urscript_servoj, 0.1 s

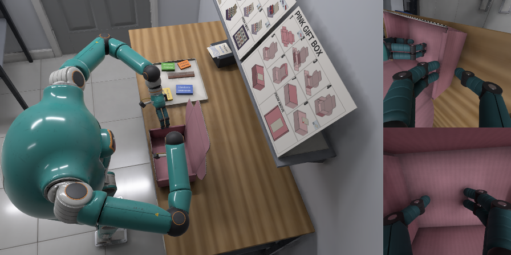R joints 84 40 -68 109 76 -91 -4, 407 -44 839, 0 0 -100, 2 100 0, 59, tips 0 -39 145, 12 37 146, -12 37 146. L joints 46 70 -30 127 90 -65 -23, 395 142 898, 10 -58 -81, -15 79 -59, 27, tips 0 22 145, 12 -21 146, -12 -22 146. Torso joints 446. Base. Camera 282 -591 2120, 16 49 -86, 97 -22 7
servoj([1.4712, 0.6994, -1.1933, 1.9059, 1.3231, -1.5950, -0.0615]) # right
rq_move(136) # right
set_thumb([0.000, -0.039, 0.145]) # right
set_index([0.012, 0.037, 0.146]) # right
set_middle([-0.012, 0.037, 0.146]) # right
servoj([0.8047, 1.2209, -0.5236, 2.2132, 1.5662, -1.1388, -0.4029]) # left
rq_move(201) # left
set_thumb([0.000, 0.022, 0.145]) # left
set_index([0.012, -0.021, 0.146]) # left
set_middle([-0.012, -0.022, 0.146]) # left
set_torso([0.446])
set_base([0.000, 0.000, 0.0000])

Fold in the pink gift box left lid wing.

servoj([1.4610, 0.6963, -1.2034, 1.8941, 1.3121, -1.5846, -0.0684]) # right
rq_move(135) # right
set_thumb([0.000, -0.038, 0.146]) # right
set_index([0.012, 0.039, 0.148]) # right
set_middle([-0.012, 0.040, 0.148]) # right
servoj([0.7955, 1.2162, -0.5310, 2.2008, 1.5570, -1.1335, -0.4183]) # left
rq_move(203) # left
set_middle([-0.012, -0.021, 0.146]) # left
set_torso([0.445])
set_base([0.000, 0.000, 0.0001])
